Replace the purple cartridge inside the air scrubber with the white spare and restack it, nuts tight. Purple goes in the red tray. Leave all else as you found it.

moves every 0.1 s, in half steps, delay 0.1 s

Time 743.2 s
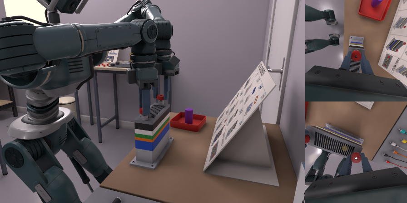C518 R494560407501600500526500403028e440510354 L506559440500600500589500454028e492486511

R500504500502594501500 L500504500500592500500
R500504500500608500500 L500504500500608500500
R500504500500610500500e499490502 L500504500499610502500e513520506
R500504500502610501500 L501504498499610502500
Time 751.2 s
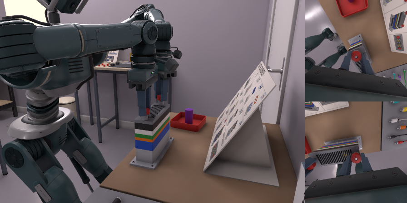C518 R494560407500600500460500408028e440510354 L506560440500600500542500409028e495491513

R501500503500608500500 L501500498498608499500
R501500503500608500500 L501500498500610500500
R501500503502608501500e497490501 L502500497500610500500
R501500503502608501500 L502500497497608501500
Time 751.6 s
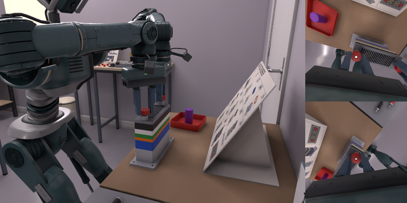C518 R494560407500600500405500468028e439509354 L506560440500600501461500408028e497495514

R501500503500594500506 L502498497497592501507
R501500503500516500500 L502498497497516501500
R501500503502434501515 L500498496498434499515
R501500503502398501511e503500502 L500500496498398499512
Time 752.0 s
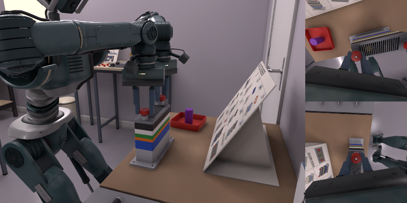C518 R494560407500600500400500502033e439508354 L506560440500600500432500427028e499498515

R500500500501390498500 L502500497498390499500
R500500500501390498500 L501498498500388500500e487474494
R500500500498392499500 L500498500500390500500
R500500500498392499500 L500500500500392500500
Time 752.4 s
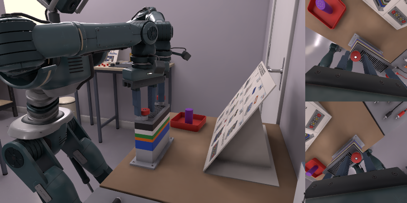C518 R494560407500600501431501427039e439509354 L506560439500600499509499400040e497494514

R500500500500392500500 L499500502500392500500
R501500498500392500500e502502501 L500500500500392500500
R500500500500406500481 L500500500500406500480
R500500500500484500500 L500500500502484501500
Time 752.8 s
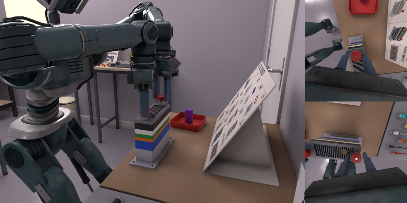C518 R494560407500600500506500400039e440510354 L506560440500600499579499439040e494489512

R500502500500566500500 L500500500500568500500
R499502502502602501500 L500502500500602500500
R499502502502610501500e497490501 L503500499500610500500
R499502502500610500493 L503500499500610500500
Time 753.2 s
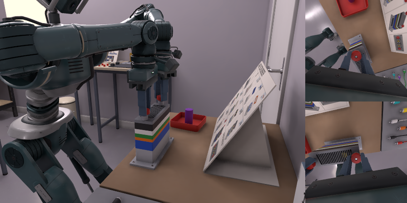C518 R494560407500600500451500413027e439510354 L506560440500600500533500406028e496492513

R500502504500610500500 L503500499500610500500
R500502504502610501500 L503500499499610502500
R500502504502610501500 L502500497499610502500
R500502504502610501500e499488502 L502500497497608501500e506514502
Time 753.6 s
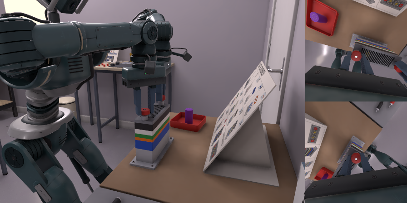C518 R494560407500600500405500468027e439509354 L506560440500600501461500408028e498496514

R500502504503594499508 L502500497497594501506
R501502506501516498500 L502500497497518501500
R502502504500434500514 L500500496498434499514
R502502504502398501513 L500500496498398499511
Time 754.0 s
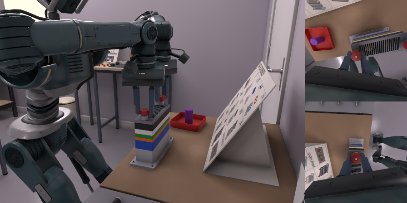C518 R494560407501600500400501502032e439507354 L506560440500600500432500426033e499498514

R500500500500392500500 L501500498500392500500
R500498500501392498500e498502499 L500500500500392500500
R500500500501392498500 L500500500500392500500
R500500500500392500500 L500500500500392500500
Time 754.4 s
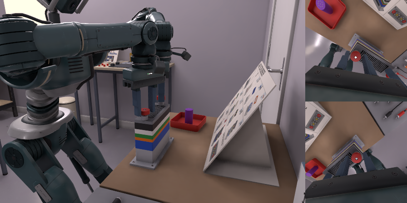C518 R494560407500600501431501428040e440509354 L506560440500600500509500400040e497494513

R500500500500390500500 L500500500501392498500
R500500500501390498500 L500500500501392498500e484470492
R498500499501408498480 L499500502500406500480
R500500500500484500500 L500500500500484500500
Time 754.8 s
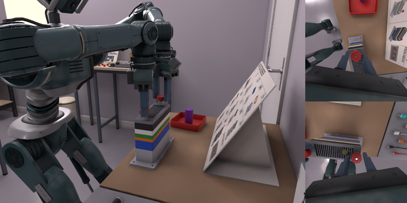C518 R494561407500600501506501400040e440511354 L506560439500600500579500438040e494489512

R502500501499566502500e502488504 L500500500500566500500
R501500503500602500500 L502500501500602500500
R501500503500610500500 L503500499499610502500
R501500503500612500500 L503500499499610502500
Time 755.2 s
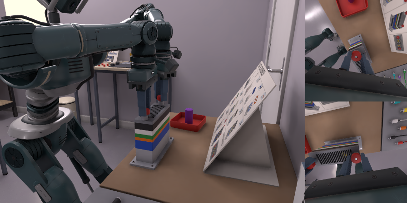C518 R494561407500600500461501408028e439510354 L506560440500600500542500409027e495490513

R501500503500612500500 L503500499498608499500
R501500503500610500500e501488503 L501500498498608499500
R501500503502610501500 L502500497499610502500
R501500503502610501500 L502500497499610502500
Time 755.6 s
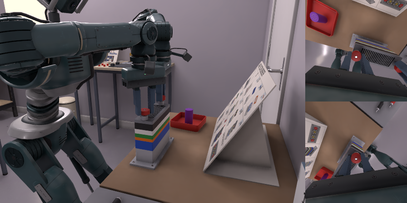C518 R494561407501600500406501467028e439509354 L506560440500600500461500408027e498496514

R501500503502596501506 L502500497497592501508
R501500503502518501500 L502500497497516501500
R501500503500436500514e502500501 L500500496498434499515
R501500503500398500511 L500500496498398499512e490476496
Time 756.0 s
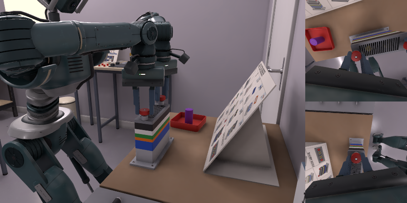C518 R494561407501600500400501501033e439508354 L506560440500600500432500426032e499499514

R502500501500392500500 L500500500500392500500
R500500500500392500500 L502500501500390500500
R500500500500392500500 L500500500500390500500
R500500500500392500500e500502500 L500500500500392500500
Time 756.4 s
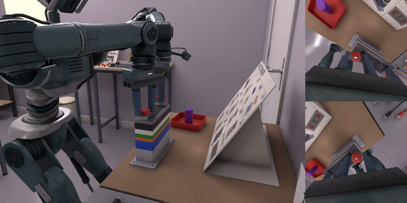C518 R494561407500600500431500427040e440509354 L506560440500600500509500400039e497494514

R500500500500392500500 L500500500501392498500
R500500500501390498500 L500498500501392498500
R500500500501406498480 L500498500500406500481
R500500500500484500500 L500500500499484502500
